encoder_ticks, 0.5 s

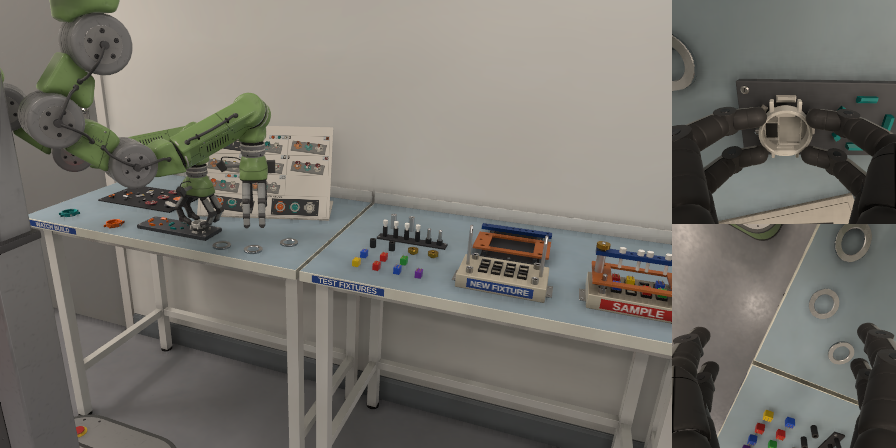R joints 30 -36 76 71 123 144 65, 372 -367 135, 0 0 -100, 89 46 0, 126, tips 18 -74 147, 18 74 147, -18 74 147, -18 -74 147. L joints -39 24 12 61 139 120 88, 468 -121 30, -1 1 -100, 0 100 1, 30, tips 19 25 130, 18 -22 131, -18 -21 130, -18 23 131. Torso joints 765. Base. Camera -781 -1063 612, 86 36 -36, 39 -92 1
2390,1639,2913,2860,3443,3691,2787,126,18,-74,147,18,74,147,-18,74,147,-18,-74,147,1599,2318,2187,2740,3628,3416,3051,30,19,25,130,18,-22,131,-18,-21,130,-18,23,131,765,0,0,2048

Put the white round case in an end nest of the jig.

2390,1639,2913,2859,3443,3691,2787,126,18,-74,147,18,74,147,-18,74,147,-18,-74,147,1602,2326,2172,2727,3647,3384,3060,16,18,18,127,18,-9,125,-18,-9,124,-18,9,125,765,0,0,2048
